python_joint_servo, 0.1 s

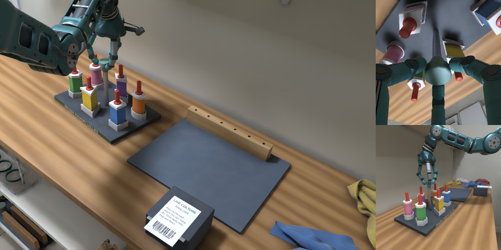R joints -25 45 66 -4 -77 -162, 595 255 185, -12 9 -99, -98 -16 11, 35, tips 0 -27 153, 22 13 153, -22 13 153. Torso joints 790. Base. Camera -79 -485 711, 68 41 -61, 58 -81 10
arm.servo_j([-0.442, 0.789, 1.150, -0.078, -1.345, -2.825])
arm.gripper.move(0.035)
arm.move_thumb(0.000, -0.027, 0.153)
arm.move_index(0.022, 0.013, 0.153)
arm.move_middle(-0.022, 0.013, 0.153)
torso.move(0.790)
base.move(0.000, 0.000, 0.000)

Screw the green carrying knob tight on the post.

arm.servo_j([-0.482, 0.790, 1.144, -0.316, -1.427, -2.410])
arm.gripper.move(0.018)
arm.move_thumb(0.000, -0.017, 0.149)
arm.move_index(0.009, 0.005, 0.147)
arm.move_middle(-0.012, 0.006, 0.147)
